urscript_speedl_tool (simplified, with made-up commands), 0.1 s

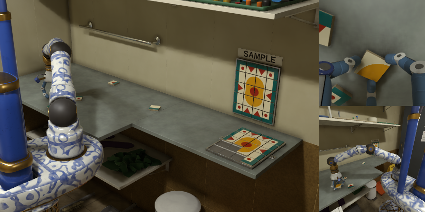R -554 817 2043, 0 100 0, -32 0 95, 51, tips 0 -30 146, 31 16 146, -31 16 146. Base. Camera 838, 0 39 92, 100 -1 0

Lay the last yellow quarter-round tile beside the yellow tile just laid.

speedl(in_tool([-0.065, -0.058, -0.094, 0.01, 0.00, 0.09]), a=5)
rq_move(190)
set_thumb([0.000, 0.000, 0.000])
set_index([0.000, 0.000, 0.000])
set_middle([0.000, 0.000, 0.000])
set_base([0.000, 0.000, 0.00])
